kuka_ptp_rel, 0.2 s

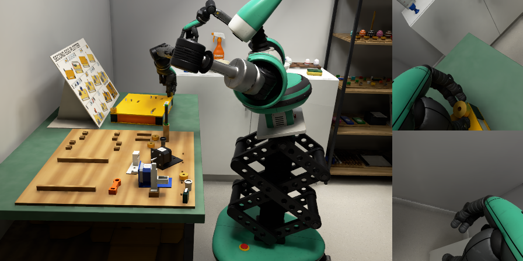R joints 127 89 -77 112 -97 92 -148, 475 -417 1053, 0 0 -100, 98 -20 0, 40, tips 15 19 125, 23 74 126, 6 74 125, -10 40 66, -22 39 60. L joints 133 38 -112 106 131 -49 -37, 466 0 910, 0 1 -100, 0 100 1, 22, tips 14 -29 124, 24 -65 125, 7 -65 125, -10 -42 56, -22 -42 50. Torso joints 142. Base. Camera 63 1509 1378, 17 -91 -38, -98 -20 3

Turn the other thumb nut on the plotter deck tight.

R: PTP_REL {A1 0.35, A2 -0.18, A3 0.35, A4 -0.13, A5 0.13, A6 0.47, A7 -0.02}
R: GRIP(39.8)
L: PTP_REL {A1 14.13, A2 -2.95, A3 -12.12, A4 8.05, A5 -9.24, A6 12.72, A7 29.35}
L: GRIP(20.9)
SET_torso({t1 -2.2})
